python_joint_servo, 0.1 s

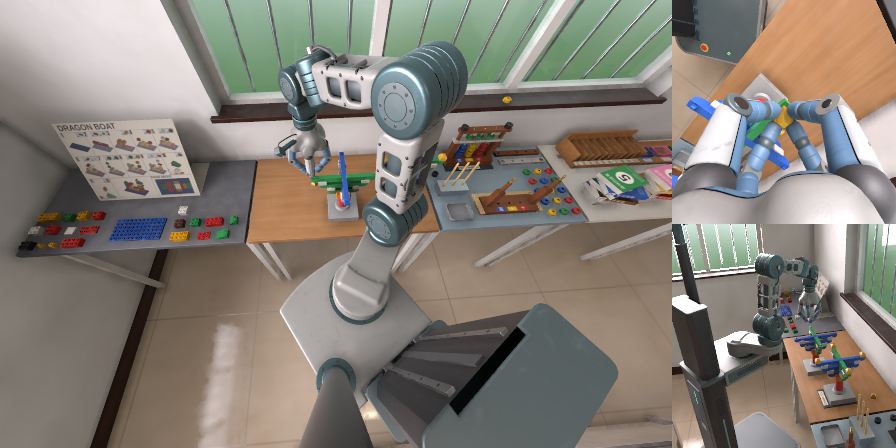R joints 64 -71 0 116 -1 64 40, 439 -109 995, -1 1 -100, 85 -53 -1, 17, tips 0 -18 156, 18 0 156, 0 18 156, -18 0 156. Torso joints 577. Base. Head -36 61. Camera -7 124 1531, 39 -29 -88, -59 -80 0
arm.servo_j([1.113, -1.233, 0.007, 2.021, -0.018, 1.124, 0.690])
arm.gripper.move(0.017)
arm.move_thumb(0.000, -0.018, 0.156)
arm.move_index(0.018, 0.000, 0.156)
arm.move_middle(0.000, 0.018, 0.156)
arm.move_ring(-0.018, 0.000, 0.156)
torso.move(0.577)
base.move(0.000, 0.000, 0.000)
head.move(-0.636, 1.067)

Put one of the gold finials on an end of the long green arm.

arm.servo_j([1.118, -1.226, 0.031, 2.038, -0.008, 1.085, 0.669])
arm.gripper.move(0.002)
arm.move_thumb(0.000, -0.012, 0.153)
arm.move_index(0.008, 0.000, 0.151)
arm.move_middle(0.000, 0.008, 0.151)
arm.move_ring(-0.008, 0.000, 0.151)
